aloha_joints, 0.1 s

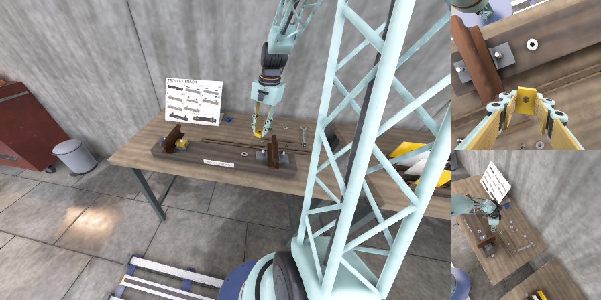R joints 20 20 115 0 45 40, 625 -217 150, 1 -1 -100, 87 50 1, 39. Torso joints 10. Base. Head -20 42. Camera 59 182 597, 70 -25 -66, -34 -94 0
[0.349, 0.343, 2.002, -0.003, 0.781, 0.701, 0.22, 0.010, 0.000, 0.000, 0.000, -0.344, 0.727]

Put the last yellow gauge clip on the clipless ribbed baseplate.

[0.352, 0.291, 2.051, 0.000, 0.802, 1.017, 0.17, 0.010, 0.000, 0.000, 0.000, -0.343, 0.727]
